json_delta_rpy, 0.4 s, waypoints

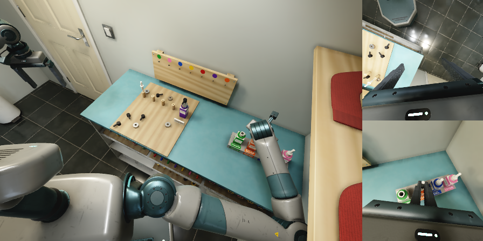R 331 -763 183, 32 -52 -79, -85 -53 0, 10. L 640 288 307, 0 0 -100, 0 100 0, 128. Base. Camera -26 -279 894, 56 -9 -82, -11 -99 4

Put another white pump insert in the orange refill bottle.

{"right": {"position": {"x": -0.4, "y": 0.2, "z": -33.2}, "rotation": {"roll": 0.1, "pitch": -0.2, "yaw": 0.1}, "grip": 0.05}, "left": {"position": {"x": 0.1, "y": 0.0, "z": -0.2}, "rotation": {"roll": -0.1, "pitch": -0.1, "yaw": 0.0}}, "base": {"forward": 0.0, "left": -0.1, "turn_left": 0.0}}
